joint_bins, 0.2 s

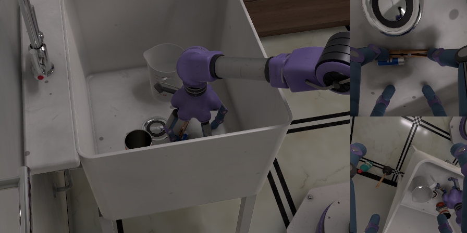R joints 46 -6 67 115 149 20, 709 -204 393, 0 0 -100, -20 98 0, 195, tips 0 -110 179, 109 0 179, 0 109 179, -109 0 179. L joints 37 -10 27 149 79 -57, 608 129 21, -5 0 -100, 71 -71 -4, 95, tips 0 60 179, 60 -2 179, 0 -54 178, -55 0 178. Camera 329 986 1233, 23 -57 -79, -92 -38 1

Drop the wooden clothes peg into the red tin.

128 128 128 128 128 128 255 128 128 128 128 128 128 128 128 128 128 128 128 122 127 142 124 138 123 119 128 128 128 128 128 128 128 128 128 128 128 128
